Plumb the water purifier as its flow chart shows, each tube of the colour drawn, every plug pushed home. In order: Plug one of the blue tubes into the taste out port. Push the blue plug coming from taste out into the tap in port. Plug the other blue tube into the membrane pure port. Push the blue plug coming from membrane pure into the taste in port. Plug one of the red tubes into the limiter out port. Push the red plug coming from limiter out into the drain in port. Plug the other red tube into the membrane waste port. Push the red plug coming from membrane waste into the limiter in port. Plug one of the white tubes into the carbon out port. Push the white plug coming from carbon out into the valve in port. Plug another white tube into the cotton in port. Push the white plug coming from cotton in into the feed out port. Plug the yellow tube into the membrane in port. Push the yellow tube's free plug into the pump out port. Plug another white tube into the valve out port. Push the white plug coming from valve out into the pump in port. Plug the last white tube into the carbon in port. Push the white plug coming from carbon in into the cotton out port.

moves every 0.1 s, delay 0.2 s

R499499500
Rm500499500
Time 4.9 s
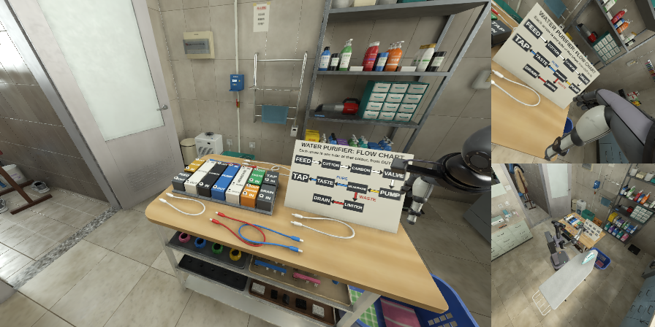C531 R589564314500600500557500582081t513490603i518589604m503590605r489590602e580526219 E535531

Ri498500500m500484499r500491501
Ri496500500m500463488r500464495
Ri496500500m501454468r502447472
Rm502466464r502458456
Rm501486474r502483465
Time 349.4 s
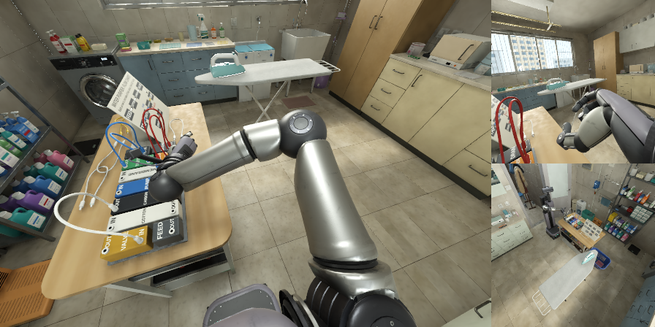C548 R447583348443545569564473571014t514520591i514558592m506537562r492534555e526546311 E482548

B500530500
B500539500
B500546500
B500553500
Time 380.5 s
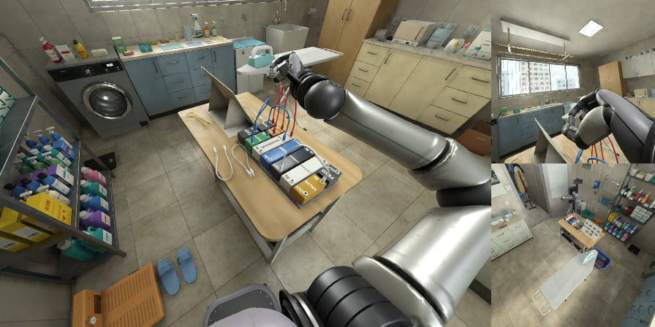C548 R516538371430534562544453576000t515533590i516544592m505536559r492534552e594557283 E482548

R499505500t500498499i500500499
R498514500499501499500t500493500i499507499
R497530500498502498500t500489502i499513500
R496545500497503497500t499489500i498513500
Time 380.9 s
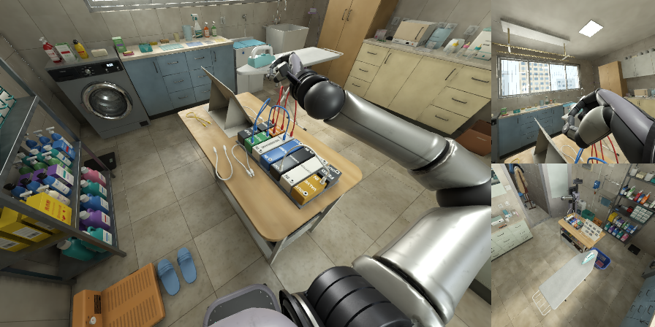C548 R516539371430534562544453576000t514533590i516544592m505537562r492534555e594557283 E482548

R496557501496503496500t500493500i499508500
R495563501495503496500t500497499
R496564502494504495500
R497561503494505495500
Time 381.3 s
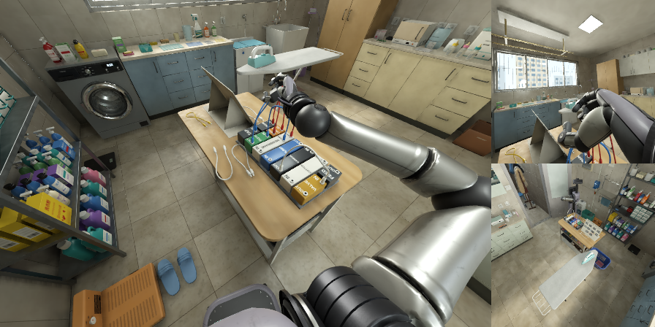C548 R515554372433539563545454577013t514522591i514558592m505537562r492534555e595560284 E482548

R501551506492506493500
R506538510490508492500
R512524515487510490500
R516513518485511489500
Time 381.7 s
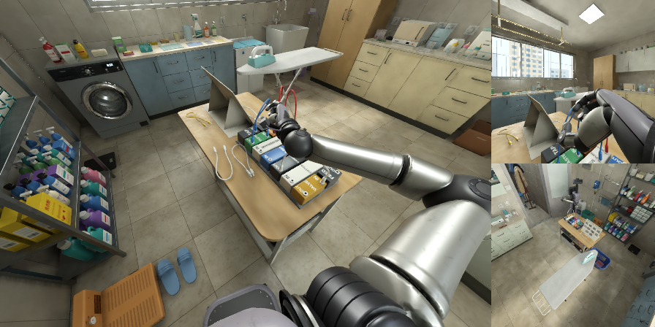C548 R515575373439548563547457577014t514521590i514558592m505537562r492534555e594562286 E482548

R517507520483512488500
R518505521483512488500
R517505521483513488500
R517505520483513489500e478482516
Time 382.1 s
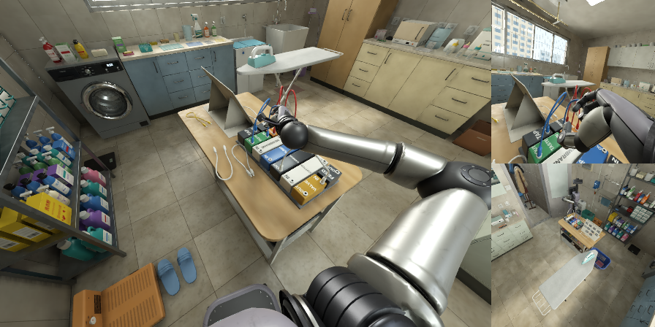C548 R521581380455566560552465578014t514521590i514558592m505537562r492534555e590557289 E482548

R511505516482513489500
R502505511482512490500
R489505503482512490500
R478506496482512490500
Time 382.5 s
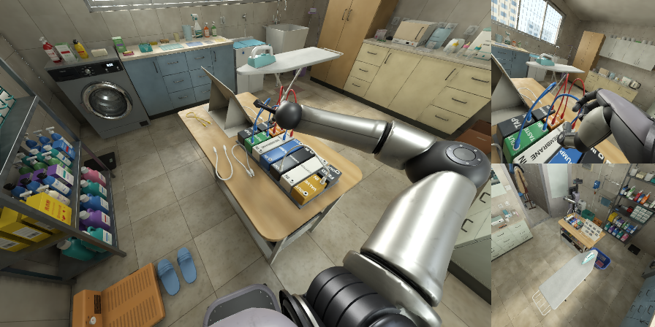C548 R527583386473582550560474576014t514521590i514558592m505537562r492534555e583550295 E482548

R470506490482512490500
R466506488482512491500
R465505487481513492500
R465506487481513492500
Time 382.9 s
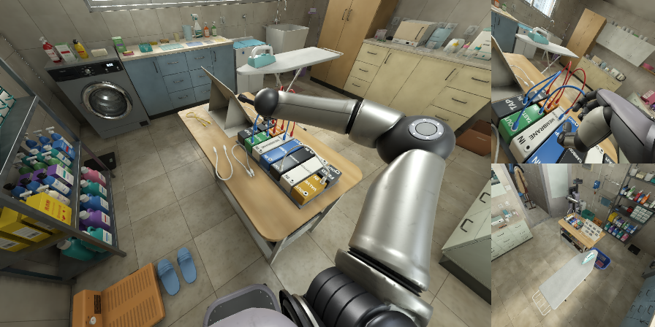C548 R521586384489594534568482572014t514521590i514558592m505537562r492534555e569543302 E482548

R466509487482512493500
R467514488483511493500
R473525491486509495500
R479538494489507496500
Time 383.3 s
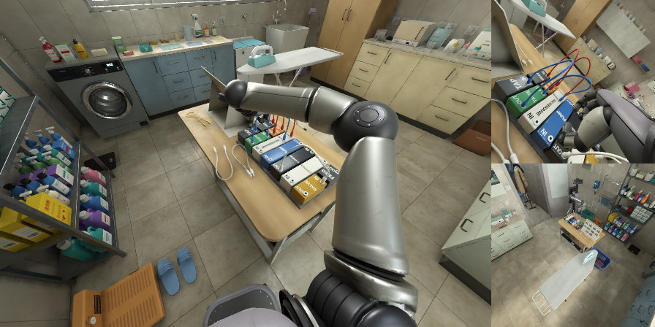C548 R510589380501599513576491564014t514521590i514558592m505537562r492534555e550540308 E482548

R486551498493504498500
R491561500495503498500
R493566501497502499500
R494568502498501499500
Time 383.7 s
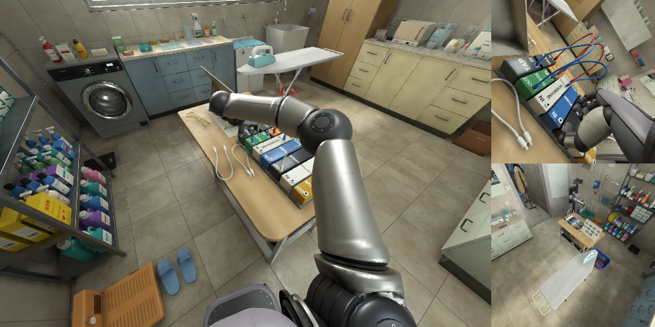C548 R503603378506600500581495558014t514521590i514558592m505537562r492534555e537546312 E482548

R494566502498501500500
R495564501498501500500
R496553501
R496540500499501499500
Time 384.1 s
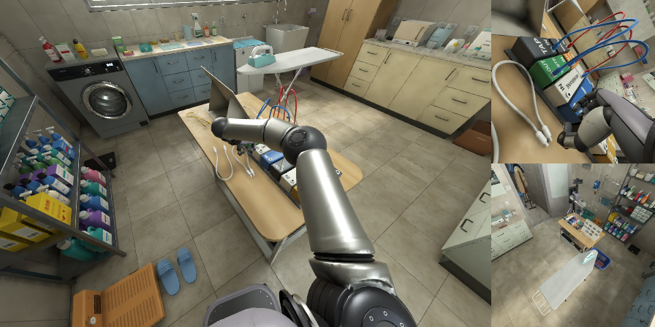C548 R501626378507600496582496557014t514521590i514558592m505537562r492534555e532558315 E482548

R497523500
hold
hold
hold
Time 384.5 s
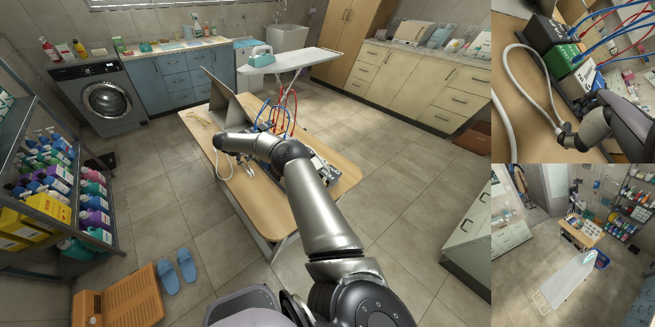C548 R500639379508600494583497556014t514521590i514558592m505537562r492534555e526568316 E482548

R498507502
R497515505
R496526508
R496529509
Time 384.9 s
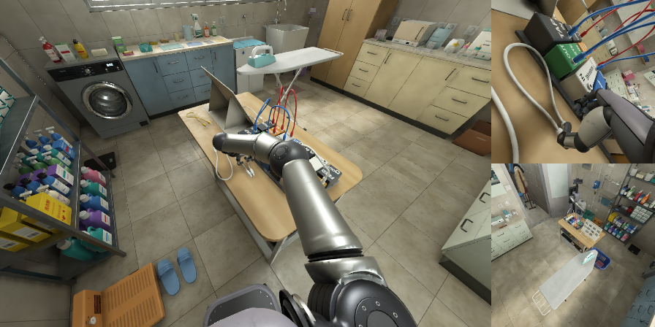C548 R500641379508600494583497556014t514521590i514558592m505537562r492534555e526569316 E482548

R497526506
R498519503
R499510500
hold
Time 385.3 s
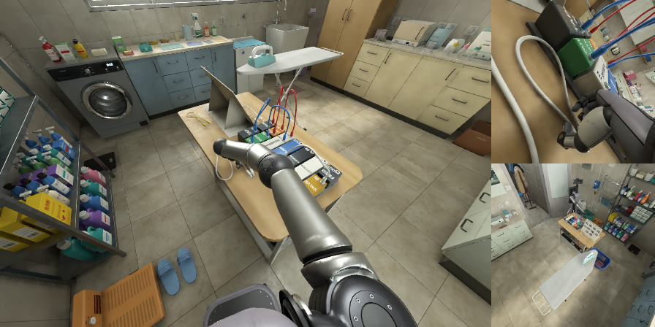C548 R499650382508599494583497556014t514521590i514558592m505537562r492534555e520578315 E482548

hold
Rt500504500i500496500
Rt500505500
Ri500496500
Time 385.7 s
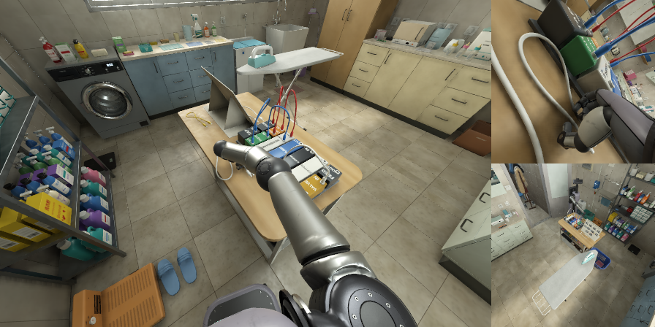C548 R499652383508600495583496556014t514521590i514558591m505537562r492534555e518581314 E482548

Ri500495500
hold
Rt500501500i500496500
Rt500502500
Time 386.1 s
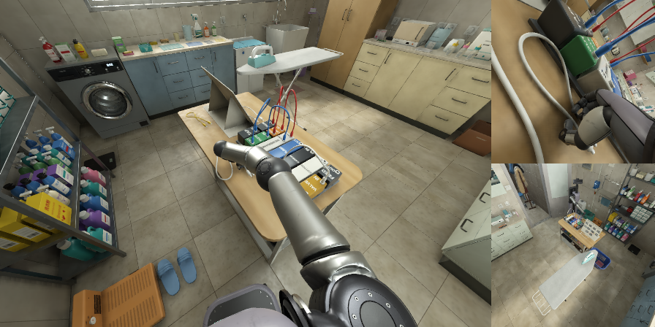C548 R499652382508600495583496556007t514526591i515554592m505537562r492534555e518581314 E482548

hold
Rt500500499i500497499
Rt501502498i501494498m500500497r500500498
Rt501503498
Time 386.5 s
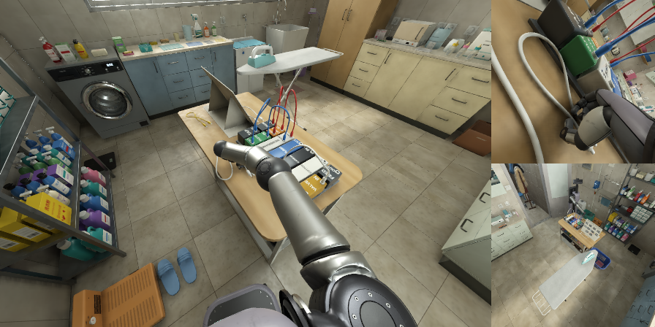C548 R499652383508600495583496556004t514528591i515553592m505537562r492534555e518580314 E482548

R497500497i501495498m500500497r500500497
R493500495t500502500m500500497
R488499492t500502500i500497499r500500498
R484499489m500500497r500500498
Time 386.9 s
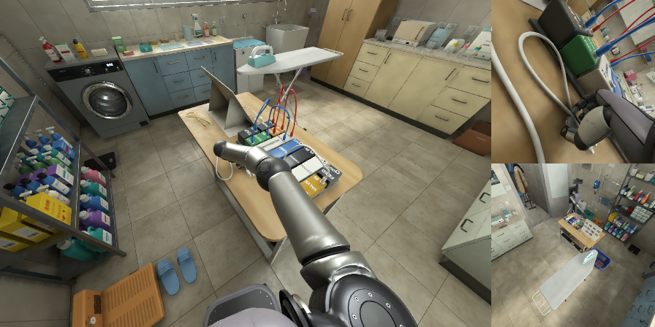C548 R499652382508600494583496556000t515530589i516548590m505537559r492534553e518580314 E482548

R484499489i500498500r500500498
R488500491r500500498
R493500494t500500501r500501499
R496500497i500499500m500500501r500501500
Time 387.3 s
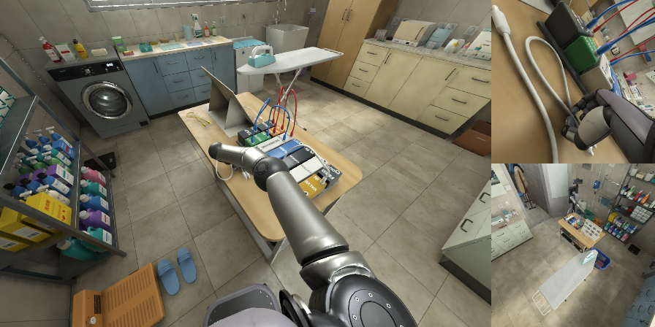C548 R494652379508600495583496556000t515531589i515548591m505537555r492534550e517580314 E482548

Rt500499500m500500502r500500502
R499500499m500500503
Rm500500503r500500502
Ri500499500r500500502
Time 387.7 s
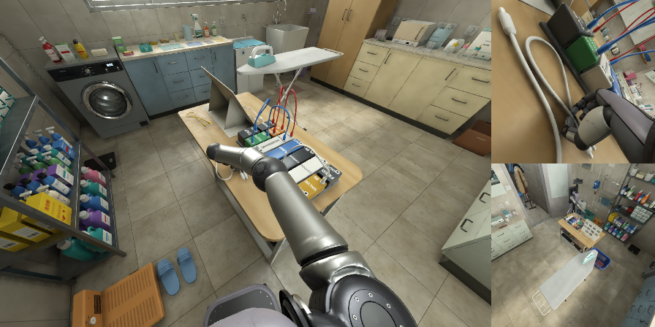C548 R493652378508600495583496556000t515530590i515548591m505537557r492534551e516580314 E482548

Rt500500501m500500502
Rt500498501i500502500r500500502
Rt499494501i499506500m500500502r500500502
Rt499492501i499509501m500500502r500500502
Ri499509501m500500502
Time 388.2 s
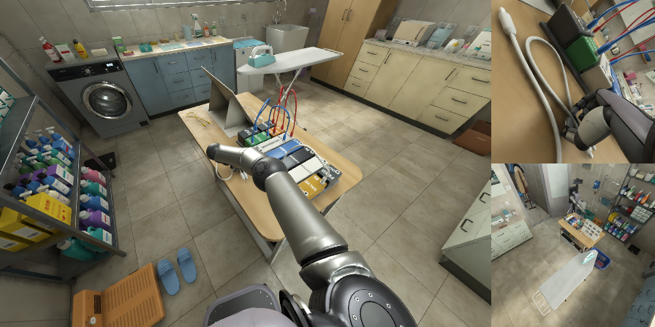C548 R493652378508600494583496556001t515529590i515548591m505536560r492534553e516580314 E482548

Rt500496500i499508501
hold
Ri499504500
R500498499
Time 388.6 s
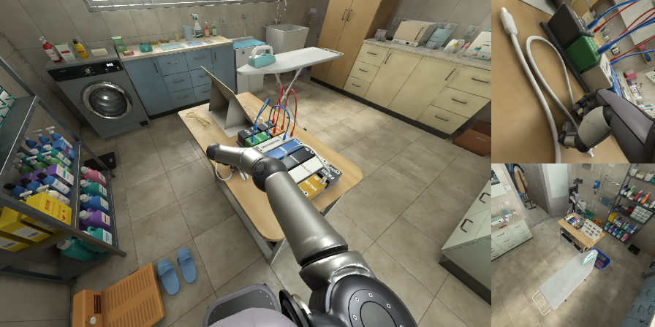C548 R493652378508600494583496556013t514522591i514557591m505536562r492534555e516580314 E482548

R500493499
R499486499i500500501
R499476499i500498500
R499469498i500497500
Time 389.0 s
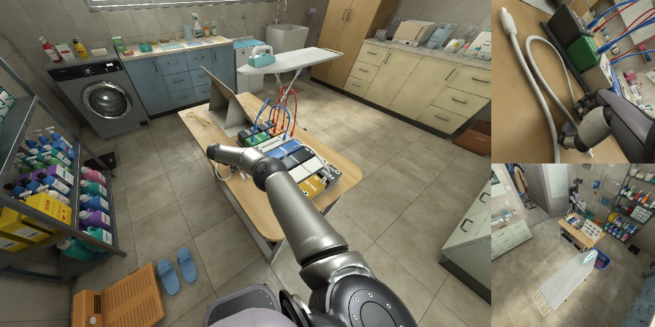C548 R493652378508600494583496556015t514521591i514561591m505536562r492534555e516579314 E482548

R499470498
R499476498
R499485499
R500493499500500500500
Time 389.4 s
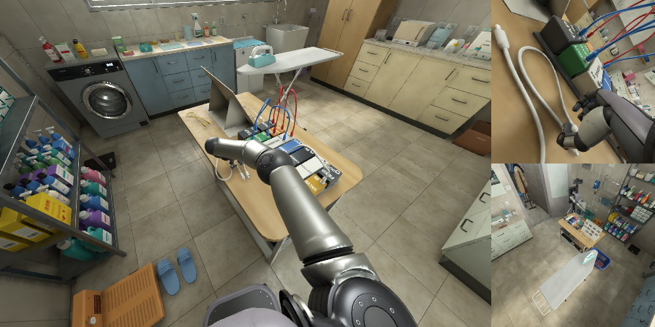C548 R493643378508600495583496556015t514520591i514559592m505536562r492534555e518573315 E482548

hold
R500499499
hold
Rt500503500i500497500
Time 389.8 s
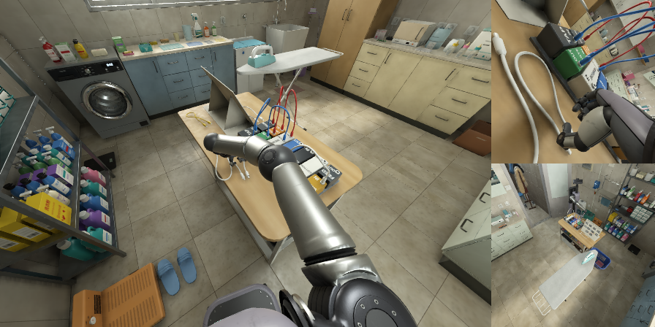C548 R492640378508600495583497556014t514520591i514558592m505536562r492534555e519571315 E482548

R500497495500502498500t500501499i501498499
R501496491500504495500t500502500i500498500
R503495484499507490500i500498500
R504496479499510487500t500503499i500496499m500500498r500500498
R505502476499511485500t500500499i500499500m500500501r500499500
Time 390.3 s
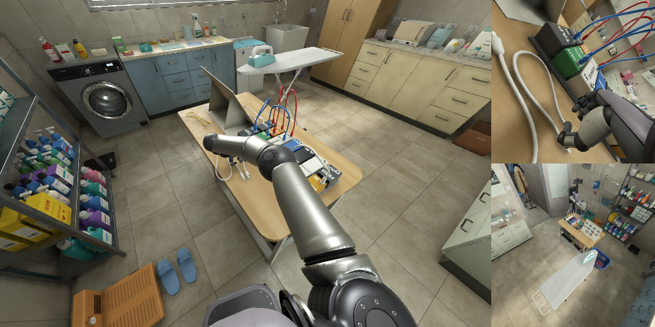C548 R493639377510599494584495555012t514522590i515556591m505536562r492534555e519571315 E482548

R506508475499510486500t500500501i500501500m500500501
R505513478498507490500t500499501
R504513483499505494500r500500501
R503509490
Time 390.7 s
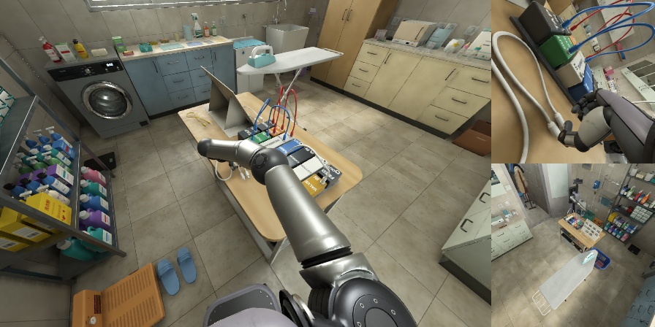C548 R495639370524597491588482545009t514523590i515554591m505536562r492533555e514573314 E482548

hold
hold
hold
R499505501
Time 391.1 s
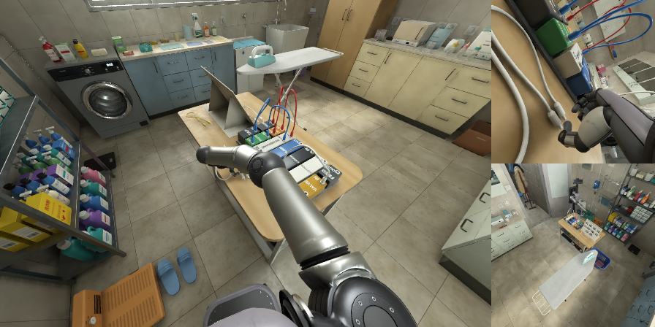C548 R496643366529595489588478541010t514523591i515555591m505536562r492533556e513575313 E482548

R499512504502500500500
R499519506502500501500
R500520507503500501500
R501517505
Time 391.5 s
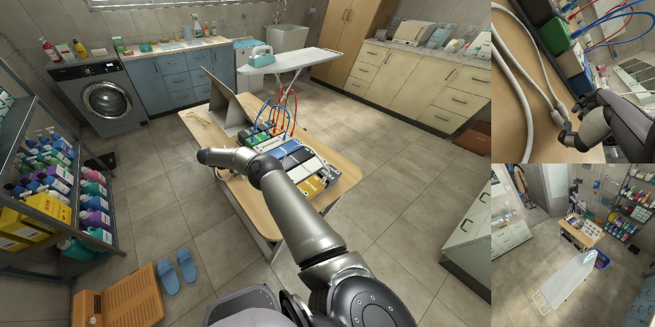C548 R496646367529595490588478541010t514523591i515555591m505536562r492533556e512577313 E482548

R501512503
hold
hold
hold
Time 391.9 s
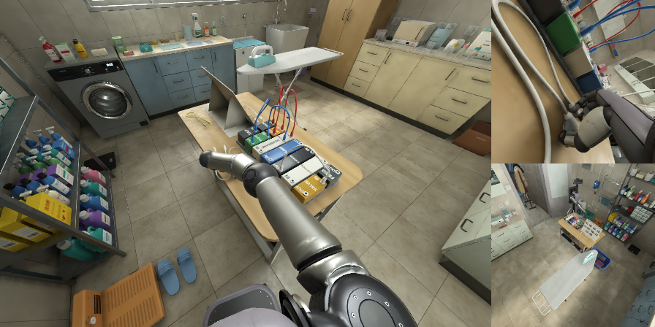C548 R497651369528596492589478540010t514523591i515555591m505536562r492533556e510583311 E482548

Rt500504500i500496500
Rt500505500
Ri501496500
Ri501495500
